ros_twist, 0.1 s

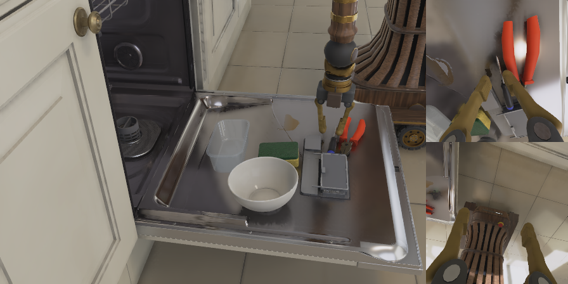R 430 10 327, 0 0 -100, 0 -100 0, 100. L 272 465 30, 0 0 -100, -99 11 0, 24. Camera 337 1472 687, 20 -79 -58, -98 -20 -5

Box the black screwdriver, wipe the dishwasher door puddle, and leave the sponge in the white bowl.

right_twist: {linear: {x: 0.000, y: 0.000, z: 0.000}, angular: {x: 0.00, y: 0.00, z: 0.00}}
right_gripper: {position: 0.100}
left_twist: {linear: {x: -0.036, y: 0.003, z: -0.013}, angular: {x: 0.00, y: 0.00, z: 0.00}}
left_gripper: {position: 0.024}
